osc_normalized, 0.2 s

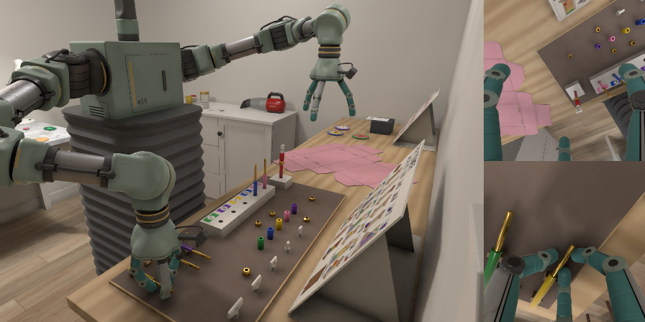R 449 -325 828, 1 0 -100, 1 -100 0, 21, tips 0 -18 147, 16 9 147, -16 9 147. L 564 234 1096, 0 0 -100, 0 -100 0, 142, tips 0 82 147, 71 -41 147, -71 -41 147. Base. Camera 846 -640 1274, -51 78 -35, 84 54 0

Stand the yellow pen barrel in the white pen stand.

[0.000, 0.000, 0.000, 0.000, 0.000, 0.000, 0.79, 0.000, 0.030, -0.004, 0.000, 0.000, 0.000, 0.000, 0.000, 0.000, 0.000, 0.000, 0.000, 0.000, 0.000, 0.000, -1.00, 0.000, 0.000, 0.000, 0.000, 0.000, 0.000, 0.000, 0.000, 0.000, 0.000, 0.000, 0.000]
